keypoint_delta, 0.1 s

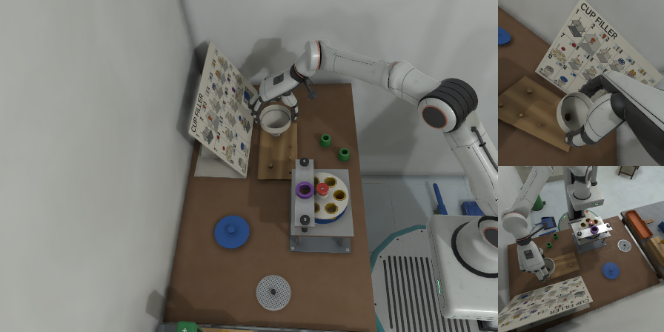R -9 1063 890, 0 100 -1, -100 0 7, 105, tips 22 4 177, 34 131 179, 8 131 178, -14 58 85, -30 58 76. Base. Camera 1173, -8 84 54, 100 10 0

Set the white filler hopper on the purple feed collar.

R499487500486500501515500499t500514501i499494501m500492500r499501497l500501498 B500500500
